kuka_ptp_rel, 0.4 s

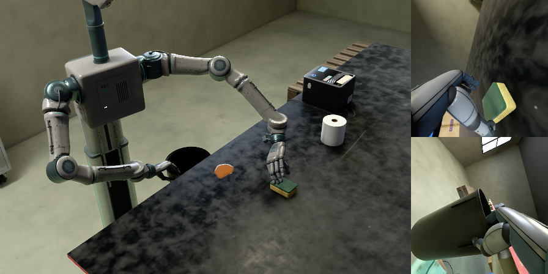R joints 48 25 65 102 -44 6 -131, 236 162 703, 30 50 -82, -47 82 33, 0, tips 16 42 121, 21 59 121, 4 52 122, -13 55 119, -28 64 107. L joints 90 56 44 53 29 -49 -136, 655 432 842, 58 7 -81, -29 95 -13, 83, tips 15 0 122, 21 -99 120, 4 -97 123, -12 -96 120, -28 -95 102. Torso joints 839. Camera 1650 -589 1990, -69 46 -56, 58 81 -5

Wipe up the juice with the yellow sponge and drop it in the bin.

R: PTP_REL {A1 -0.01, A2 0.00, A3 0.04, A4 -0.05, A5 0.02, A6 -0.07, A7 0.03}
L: PTP_REL {A1 -9.62, A2 -6.20, A3 3.99, A4 -11.80, A5 5.36, A6 -4.67, A7 -0.79}
L: GRIP(79.4)
L: SET_thumb({thumb_x 0.1, thumb_y 0.9, thumb_z 0.0})
L: SET_index({index_x 0.0, index_y 7.3, index_z 2.7})
L: SET_middle({middle_x 0.0, middle_y 3.3, middle_z 0.0})
L: SET_little({little_x 0.0, little_y 1.0, little_z 0.5})
